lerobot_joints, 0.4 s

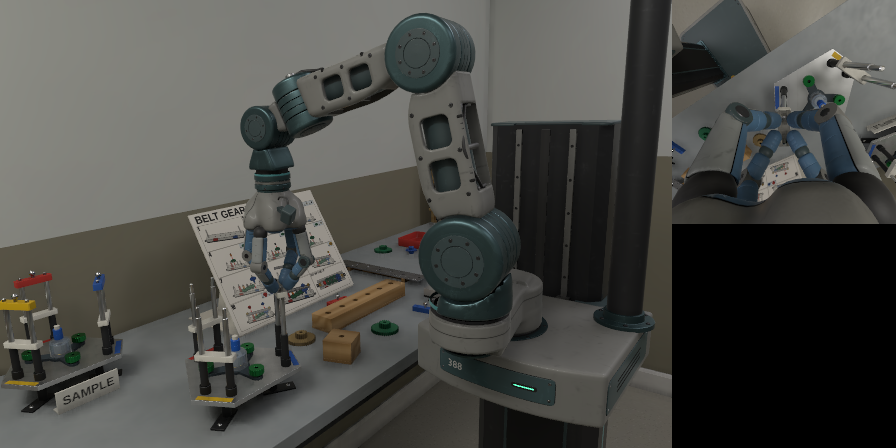R joints -11 91 5 110 0 65 -6, 281 -297 207, 0 -1 -100, 28 -96 1, 17, tips 0 -18 154, 19 0 155, 0 19 155, -18 0 155. Torso joints 586. Base. Camera 850 355 492, -72 -65 -22, -66 75 -4
{"j1.pos": -10.8, "j2.pos": 90.5, "j3.pos": 4.7, "j4.pos": 110.2, "j5.pos": 0.3, "j6.pos": 64.8, "j7.pos": -6.1, "grip.pos": 11, "thumb_x.pos": 0.0, "thumb_y.pos": -17.9, "thumb_z.pos": 154.2, "index_x.pos": 18.6, "index_y.pos": 0.0, "index_z.pos": 155.4, "middle_x.pos": 0.0, "middle_y.pos": 18.5, "middle_z.pos": 155.3, "ring_x.pos": -17.8, "ring_y.pos": 0.0, "ring_z.pos": 154.8, "t1.pos": 585.9, "forward.pos": 0.0, "left.pos": 0.0, "turn_left.pos": 0.0}

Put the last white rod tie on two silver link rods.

{"j1.pos": -10.8, "j2.pos": 90.6, "j3.pos": 5.8, "j4.pos": 111.3, "j5.pos": 0.2, "j6.pos": 62.8, "j7.pos": -6.0, "grip.pos": 1, "thumb_x.pos": 0.0, "thumb_y.pos": 5.7, "thumb_z.pos": 139.2, "index_x.pos": -18.0, "index_y.pos": 0.0, "index_z.pos": 127.9, "middle_x.pos": 0.0, "middle_y.pos": -18.1, "middle_z.pos": 126.9, "ring_x.pos": 18.6, "ring_y.pos": 0.0, "ring_z.pos": 126.9, "t1.pos": 585.5, "forward.pos": 0.1, "left.pos": 0.0, "turn_left.pos": 0.0}
